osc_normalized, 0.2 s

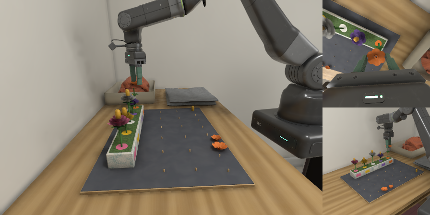R 666 -230 178, 0 1 -100, 37 -93 -1, 55. Camera 673 522 309, -14 -94 -33, -99 16 -3

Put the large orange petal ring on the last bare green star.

[0.059, -0.027, -0.023, 0.006, 0.006, 0.022, 0.01]
